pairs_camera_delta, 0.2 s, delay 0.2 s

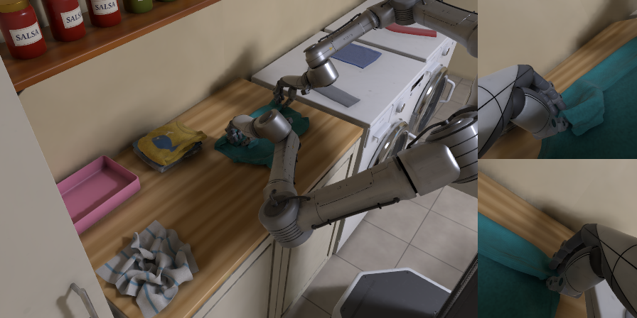R 164 -217 1561, -20 65 74, -71 -61 34, 13, tips 16 36 135, 25 65 135, 6 65 135, -11 66 131. L 7 -65 1388, -17 56 81, 65 68 -33, 13, tips 16 -36 134, 25 -65 135, 6 -65 135, -12 -65 131. Base. Camera 915, 0 -75 -67

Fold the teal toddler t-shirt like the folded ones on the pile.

R: position x=+1 y=-9 z=-10 rotation rx=-0.5 ry=+0.6 rz=-2.7 grip=+8 thumb thumb_x=+0 thumb_y=-5 thumb_z=+0 index index_x=+0 index_y=+5 index_z=+0 middle middle_x=+0 middle_y=+5 middle_z=+0 ring ring_x=+0 ring_y=+5 ring_z=+0 | L: position x=+2 y=-9 z=-10 rotation rx=-1.8 ry=+0.4 rz=-0.5 grip=+9 thumb thumb_x=-1 thumb_y=+6 thumb_z=+0 index index_x=+0 index_y=-6 index_z=+0 middle middle_x=+0 middle_y=-6 middle_z=+0 ring ring_x=+0 ring_y=-6 ring_z=+0 | base forward=+0 left=+0 turn_left=+0.0
